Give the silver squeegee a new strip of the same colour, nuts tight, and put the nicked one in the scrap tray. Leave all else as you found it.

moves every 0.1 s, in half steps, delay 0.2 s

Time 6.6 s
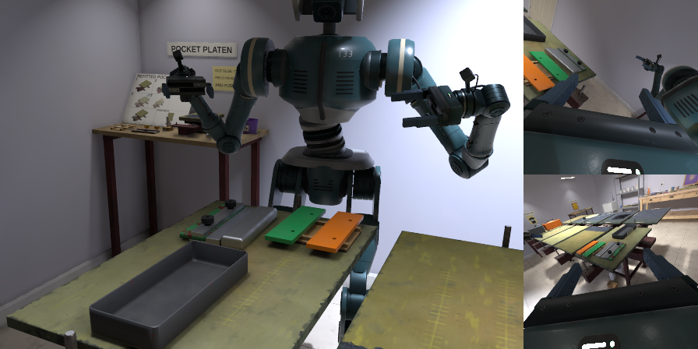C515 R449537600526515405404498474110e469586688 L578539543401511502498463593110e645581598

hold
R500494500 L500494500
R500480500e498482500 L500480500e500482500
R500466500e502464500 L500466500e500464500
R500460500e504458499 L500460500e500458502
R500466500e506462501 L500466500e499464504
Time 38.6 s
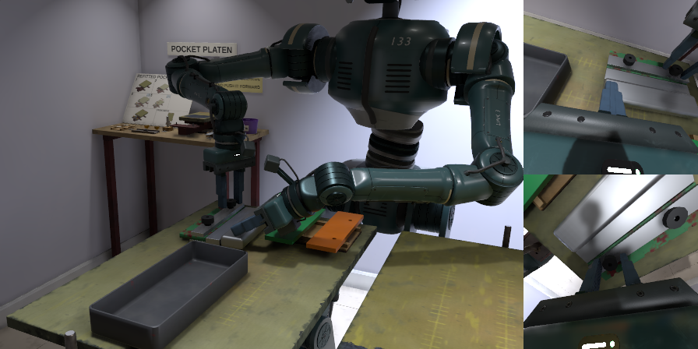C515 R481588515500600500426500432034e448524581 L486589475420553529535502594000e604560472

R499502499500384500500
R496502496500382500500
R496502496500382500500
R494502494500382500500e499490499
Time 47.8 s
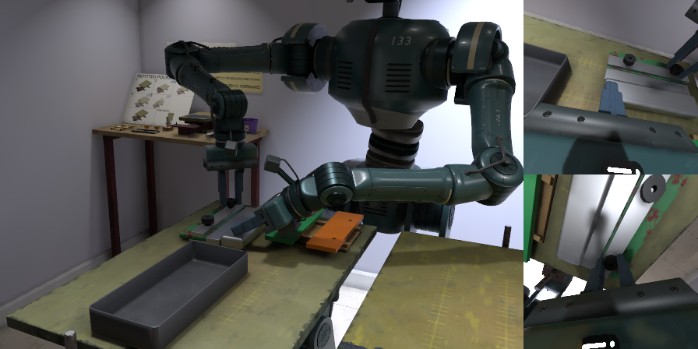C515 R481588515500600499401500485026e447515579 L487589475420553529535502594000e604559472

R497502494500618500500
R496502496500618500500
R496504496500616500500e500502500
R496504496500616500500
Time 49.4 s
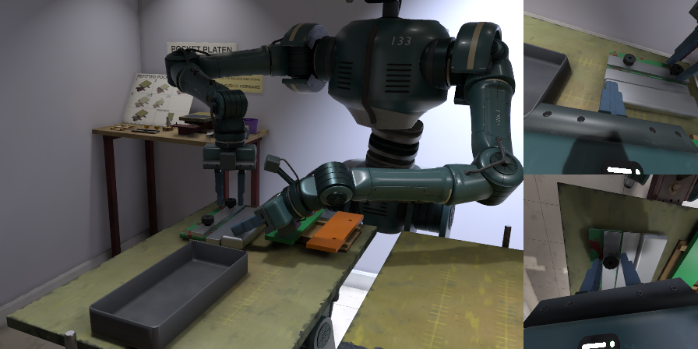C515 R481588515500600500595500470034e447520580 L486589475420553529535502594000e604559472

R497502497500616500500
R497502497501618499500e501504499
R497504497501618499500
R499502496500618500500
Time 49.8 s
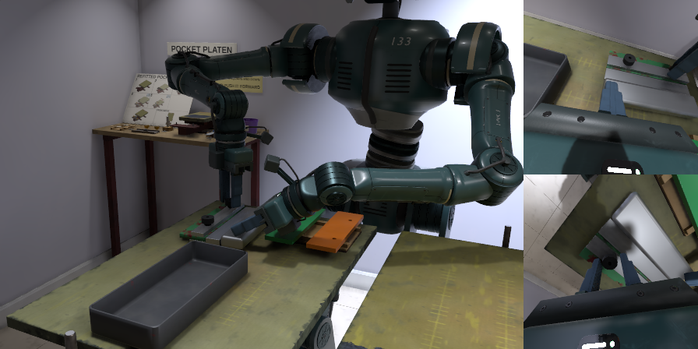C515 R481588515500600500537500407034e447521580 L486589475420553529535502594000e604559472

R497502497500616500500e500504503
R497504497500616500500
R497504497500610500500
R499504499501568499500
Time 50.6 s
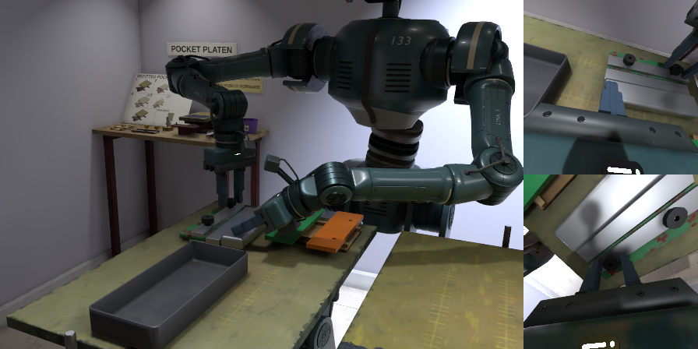C515 R481588515500600500427500432034e448523581 L486589475420553529535502594000e604559472

R497504497500492500466
R497504497500450500500
R497502497501406499500e499488496
R496502496501386499500
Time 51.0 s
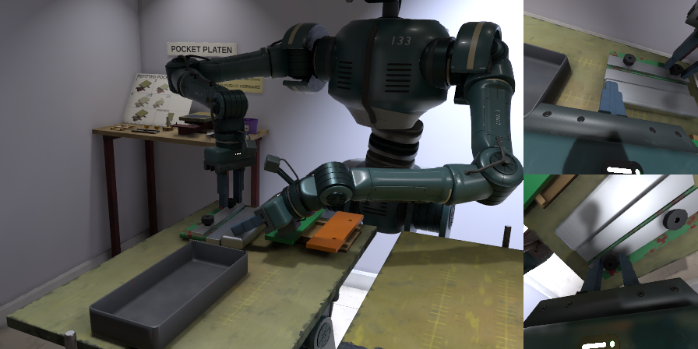C515 R481588515500600500439500421025e448523581 L487589475420553529535502594000e604559472

R496502496500384500500
R496502496500384500500
R496502496501382499500e499490499
R496502496500382500500
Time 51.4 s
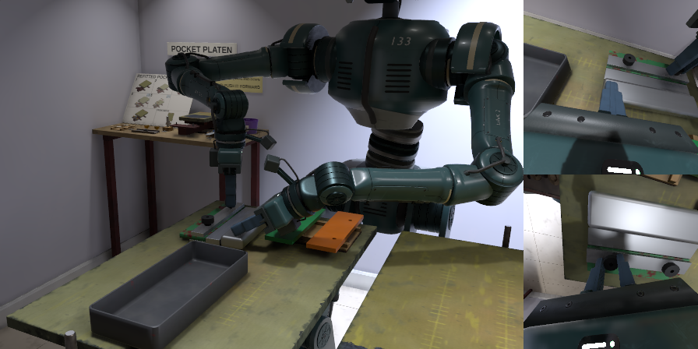C515 R481588516500600500521500402023e447522581 L486589476420553529535502594000e604559472

R496502496500382500500
R496502496500382500500e500488494
R497502494500384500500
R497502494500384500500
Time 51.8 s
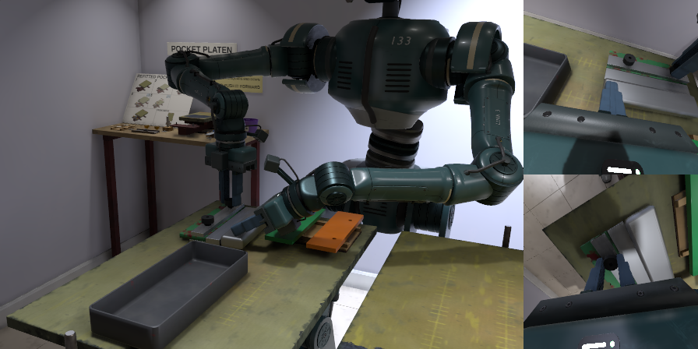C515 R481588516500600500590500456023e447519580 L486589476420553529535502594000e604559472

R497502494500382500500
R497502494501382499500e499490499
R497502494501382499500
R499502493500382500500
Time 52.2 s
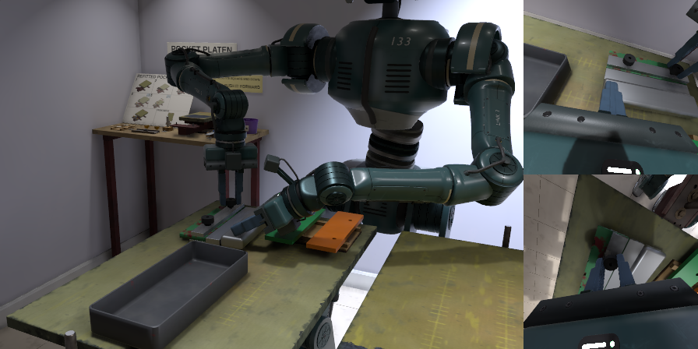C515 R481588516499600500590500543023e447518580 L486589475420553529535502594000e604559472

R500502494501382499500
R500502494501382499500e499490499
R499502496501384499500
R499502496501382499500
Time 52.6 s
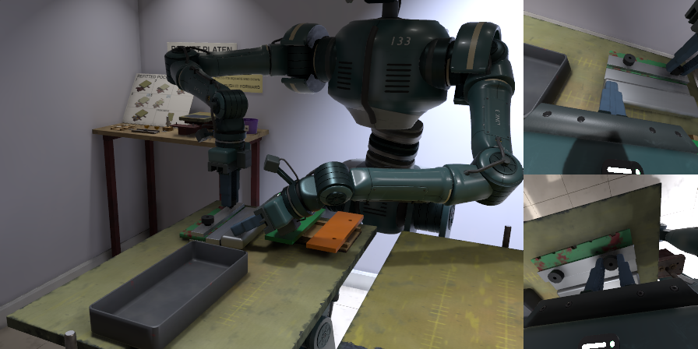C515 R480588516499600500523500597023e447517580 L486589475420553529535502594000e604559472

R500502497501382499500e500494497
R499502496500384500500
R499502496499382499500
R499502499501382499500e499494501
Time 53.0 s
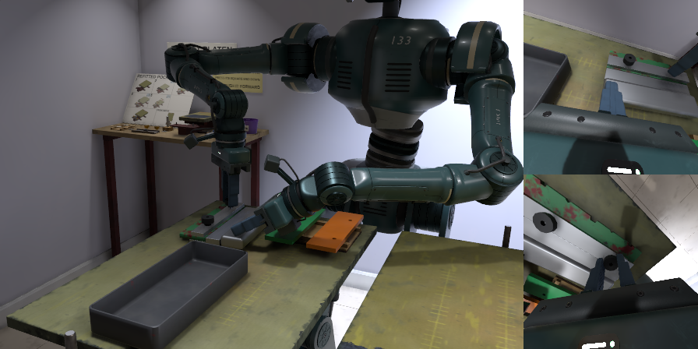C515 R481588515499600500439500579023e447516579 L487589475420553529535502594000e604559472

R499500499501384499500
R499500499501382499500e500488497
R497500497501390499500
R497498497500432500500
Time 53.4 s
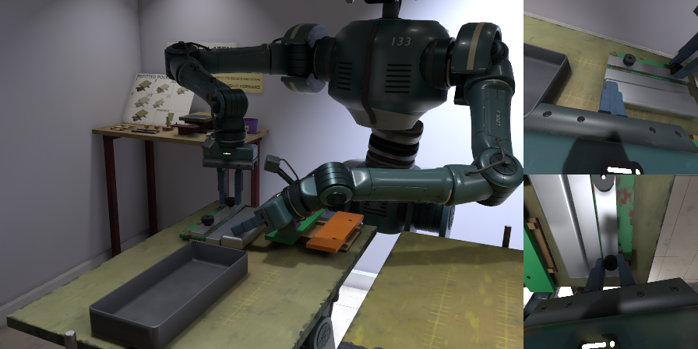C515 R481587515500600500400500501023e447514579 L487589475420553529535502594000e604559472

R497496497
R497492497
R497490497501500499500
hold
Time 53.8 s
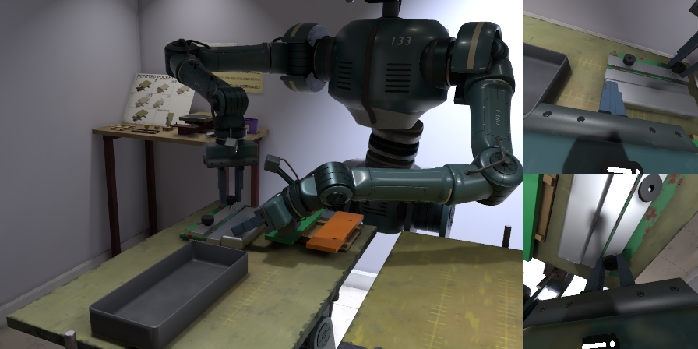C515 R481586515500600499404500471023e447513579 L486589475420553529535502594000e604559472

hold
hold
R488494487500528500500
R478486474500558500500
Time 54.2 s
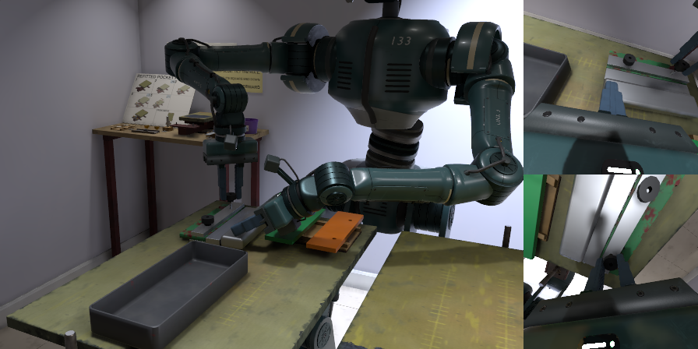C515 R481585515500600500404500471023e447513579 L486589475420553529535502594000e604559472

R471490464500578500500
R469498458500592500500e503498475
R467502457500598500500e505496473
R466502455500600500500e508500473
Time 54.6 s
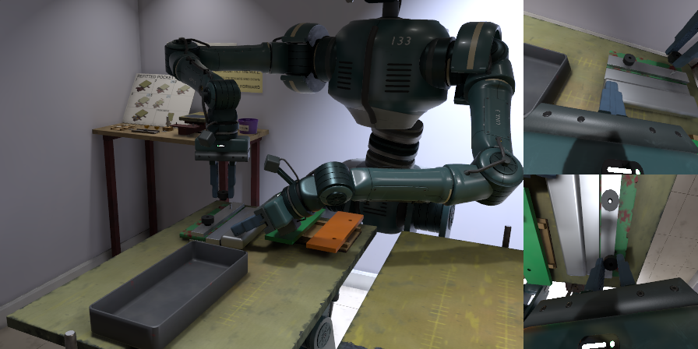C515 R476582509500600500404500527023e448512576 L486589475420553529535502594000e604559472

R466504455500600500500e506500472
R467504457500600500500
R466502458500600500500
R466504458500600500500
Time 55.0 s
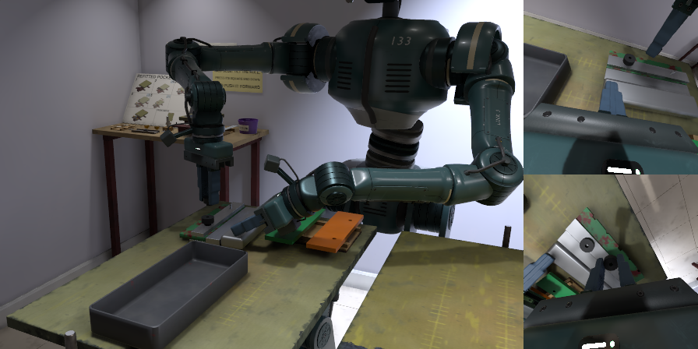C515 R469582500500600499450500587023e449512570 L486589475420553529535502594000e604559472

R467504457500598500500
R467504457501598501500e514500465
R467504457501600501500e515496466
R466504455500600500500e517500462
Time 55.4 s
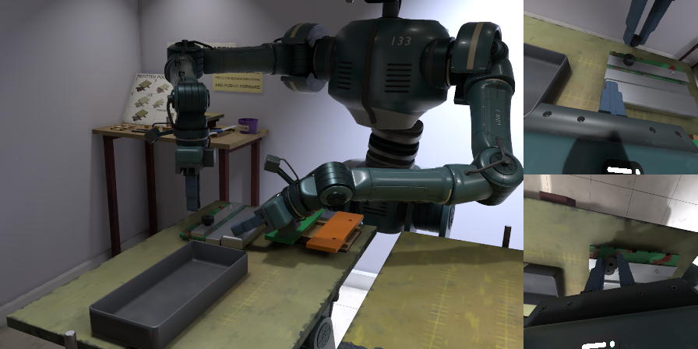C515 R462582491500600500523500597023e452514563 L486589475420553529535502594000e604559472

R467504457500600500500
R467502457499600501500
R467504457500598500500
R466508458500596500500e527504458
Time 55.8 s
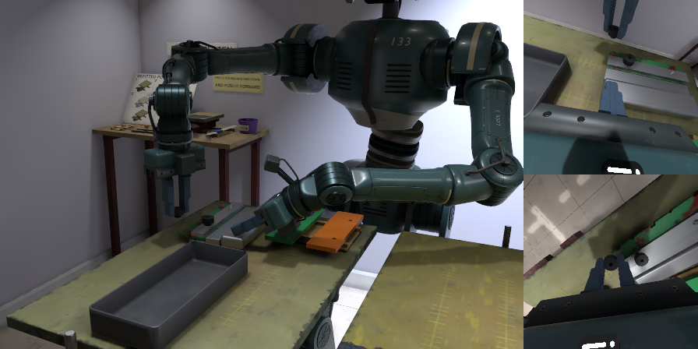C515 R455582482500600500585500553023e456515555 L486589475420553529535502594000e604560472

R470524462500588500500
R475540468500574500500
R484550480500542500500
R493550490499514501500
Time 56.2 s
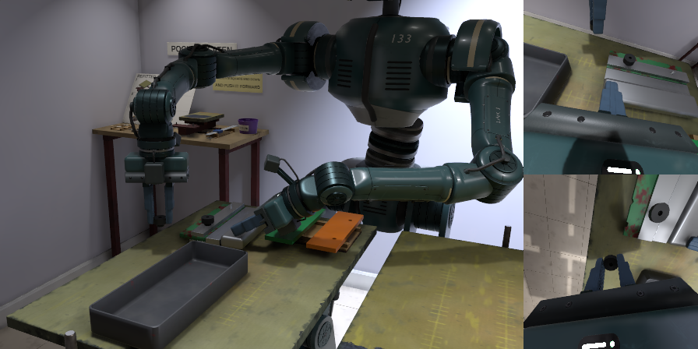C515 R449586474500600500599500489023e462518546 L486589475420553529535502594000e604559473

R497544497
R497532497
R497518497
hold
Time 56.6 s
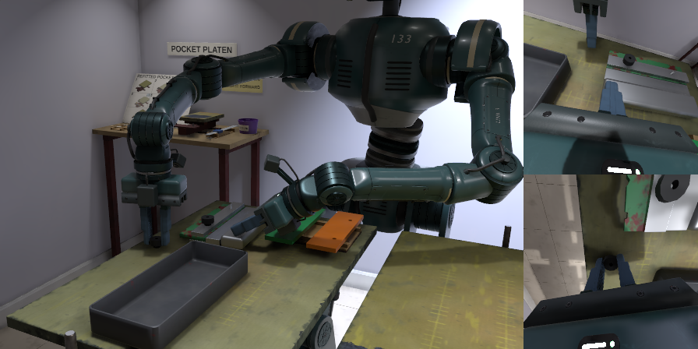C515 R448594474500600500599500483023e464523544 L486589475420553529535502594000e604559473

R499512499501498499500
hold
hold
R499512499501500499519
hold
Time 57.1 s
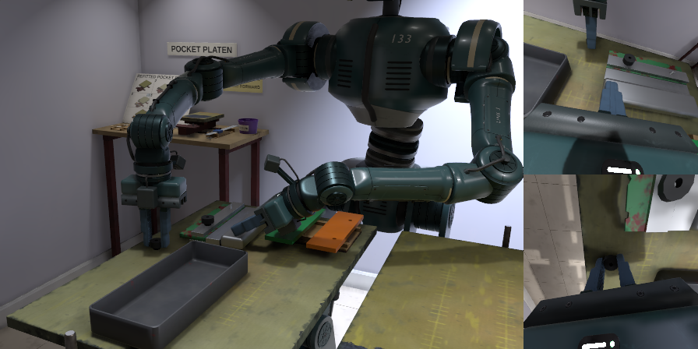C515 R448594474500600500599500483023e465523544 L487589475420553529535502594000e604559473

hold
hold
R497496497
R497472497
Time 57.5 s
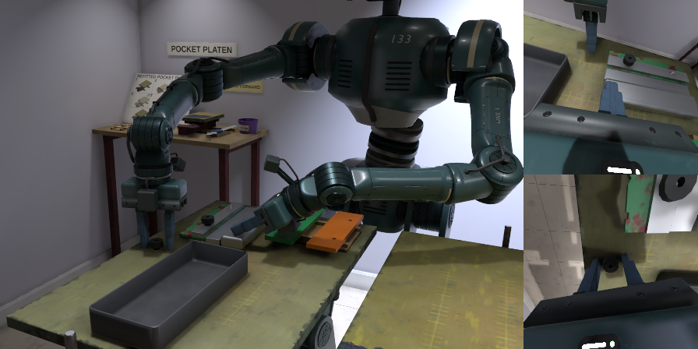C515 R448596474500600500599500483042e465523544 L486589475420553529535502594000e604559473

R499446499500504500500
R506438506500530500500
R514448515500560500500
R521472519501582499500e480472525
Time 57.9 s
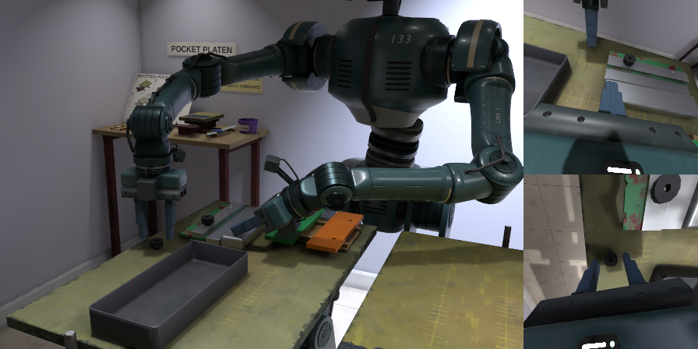C515 R448587474500600500598500479042e462518547 L486589475420553529535502594000e604559473

R525492523501594499500e481482524
R526500525501600499500
R526500525501602499500
R526500525500602500500
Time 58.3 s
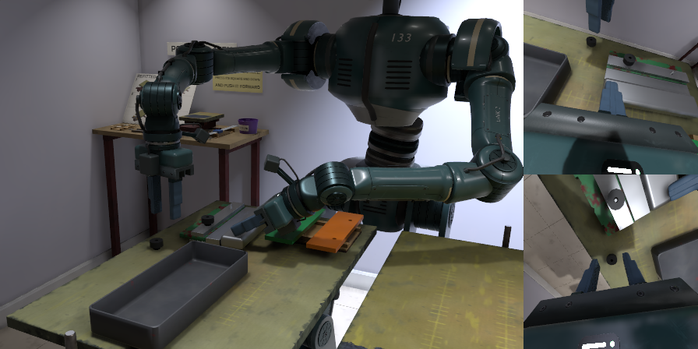C515 R454581479500600500566500425042e457514553 L486589475420553529535502594000e604559473

R528502523500602500500e487490524
R528500523501602499500e490488518
R526500525501602499500e490492518
R526500525501602499500e490494521
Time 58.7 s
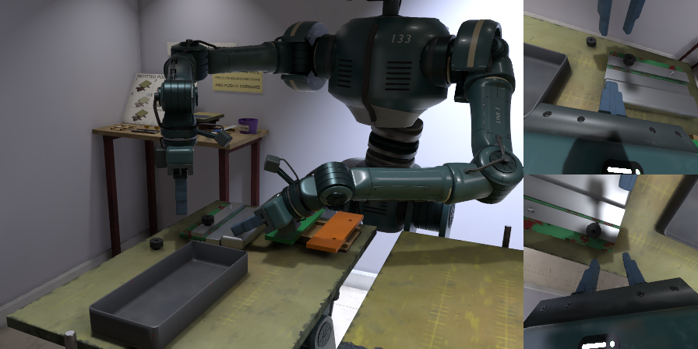C515 R460580485500600499494499400042e454512558 L487589475420553529535502594000e604558473

R525502523500600500500
R522512520500586500500
R517522515501566499500
R508518506501538499500
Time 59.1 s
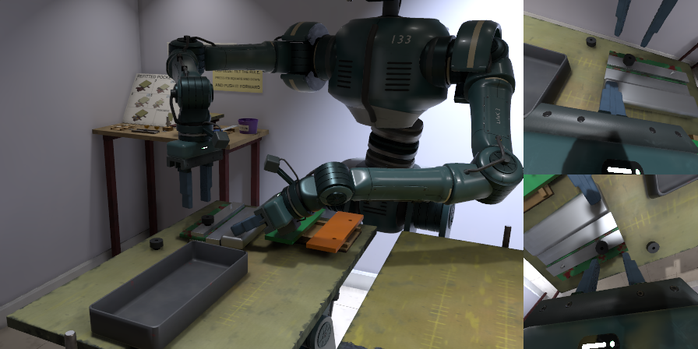C515 R467579491500600499427499431042e452512563 L487589475420553529535502594000e604559472

hold
hold
hold
R503520486
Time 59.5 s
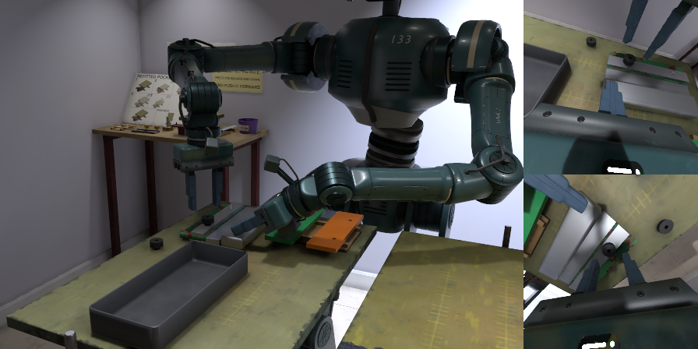C515 R469582493500600500413500450042e452513563 L486589475420553529535502594000e604559472

R509536478
R507538485
R500530494
R497518497
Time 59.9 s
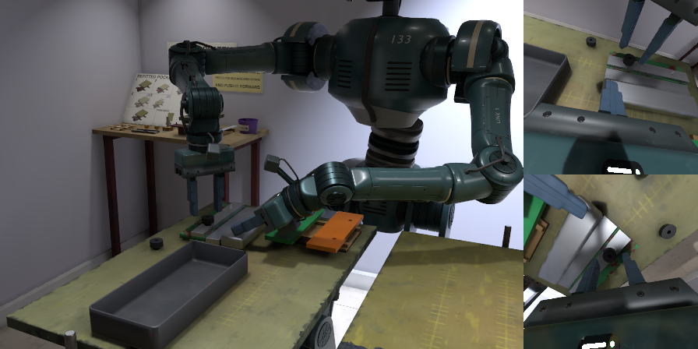C515 R470586490500600500413500450042e453516560 L487589475420553529535502594000e604559472

hold
hold
hold
R497504497501500499460
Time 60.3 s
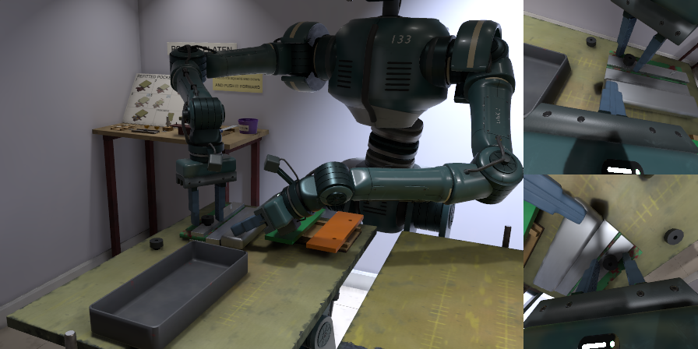C515 R471589490500600500413500450042e453517560 L487589475420553529535502594000e604559472

R497504497501500499460
R497504497500500500460
hold
hold
hold
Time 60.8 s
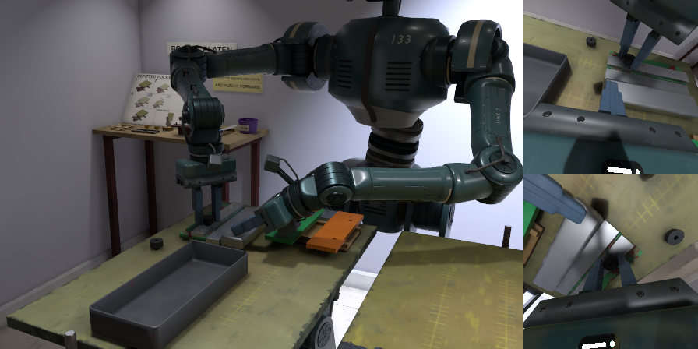C515 R471589490500600500413500450025e453517560 L487589475420553529535502594000e604559472

R497504497500474500500e500494500
R497504497501426499500
R497504497501394499500
R497504497501384499500e500496500
